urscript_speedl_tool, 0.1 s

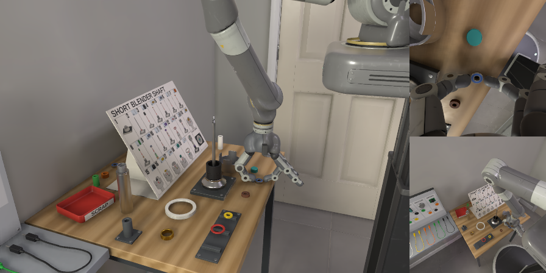R 172 538 933, -1 100 0, 100 1 -3, 24, tips 0 -25 158, 30 121 160, 0 22 160, -30 122 159. Base. Camera 1326, -1 38 93, 100 1 0

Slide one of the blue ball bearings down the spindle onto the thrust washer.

speedl(in_tool([0.000, 0.000, 0.000, 0.00, 0.00, 0.00]), a=5)
rq_move(229)
set_thumb([0.000, 0.023, 0.002])
set_index([0.000, 0.000, 0.000])
set_middle([0.000, -0.021, 0.000])
set_ring([0.000, 0.000, 0.000])
set_base([0.000, 0.000, 0.00])
